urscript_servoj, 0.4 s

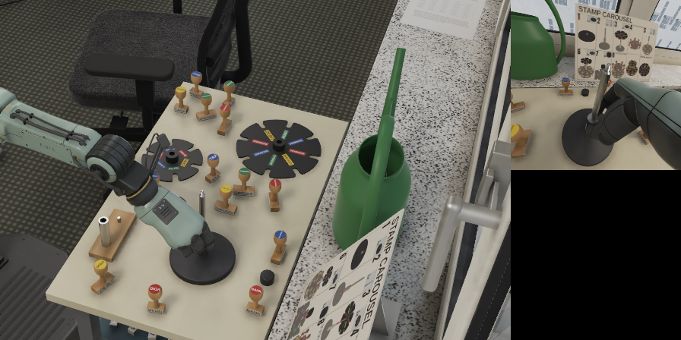R joints -2 -1 92 6 -48 27, 607 76 798, 13 38 -91, 94 -34 0, 9, tips 19 36 148, 21 74 150, 8 54 76, -14 52 67. Torso joints 724. Camera 1156 -827 2032, -31 64 -70, 88 47 4
servoj([-0.0348, -0.0099, 1.5979, 0.1089, -0.8458, 0.4792])
rq_move(236)
set_thumb([0.019, 0.036, 0.148])
set_index([0.021, 0.074, 0.150])
set_middle([0.008, 0.054, 0.076])
set_ring([-0.014, 0.052, 0.067])
set_torso([0.724])

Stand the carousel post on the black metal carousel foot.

servoj([-0.1872, -0.0270, 1.6125, -0.3126, -0.8900, 1.1031])
rq_move(255)
set_thumb([0.022, 0.051, 0.144])
set_index([0.024, 0.058, 0.145])
set_middle([0.008, 0.053, 0.076])
